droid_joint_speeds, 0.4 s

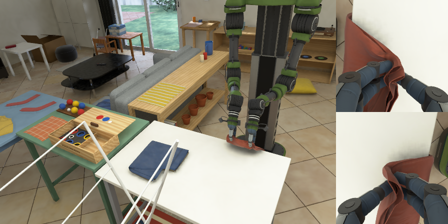R joints -23 20 74 -12 -50 -162, 640 -10 863, 8 1 -100, -98 -16 -8, 0, tips 0 -5 145, 12 10 148, -12 11 148. L joints -15 15 80 -22 -51 -151, 650 111 869, 15 2 -99, 98 13 15, 0, tips 0 7 145, 12 -8 147, -12 -7 148. Torso joints 693. Base. Camera 1857 409 1852, -69 -50 -52, -54 84 -9

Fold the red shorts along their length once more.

[0.04, 0.11, -0.15, 0.01, 0.04, 0.01, 1.00, 0.000, 0.000, 0.000, 0.000, 0.000, 0.000, 0.000, 0.000, 0.000, 0.02, 0.12, -0.15, 0.07, 0.03, -0.08, 1.00, 0.000, 0.000, 0.000, 0.000, 0.000, 0.000, 0.000, 0.000, 0.000, 0.000, 0.000, 0.000, 0.000]
